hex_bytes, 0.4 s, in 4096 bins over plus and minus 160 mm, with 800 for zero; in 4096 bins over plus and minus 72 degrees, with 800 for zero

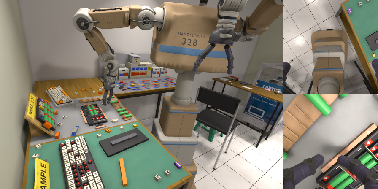R -174 425 839, -11 99 -7, -26 -10 -96, 21, tips 0 -19 146, 0 19 147. L 294 103 578, 0 100 0, -99 0 -10, 126, tips 0 75 146, 0 -74 147. Base. Camera 482, 4 38 92, 99 -11 0

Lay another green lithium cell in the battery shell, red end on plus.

B7D74F7C48538983DDD57800800800800800800800800800800800800000800800800800800800800800800
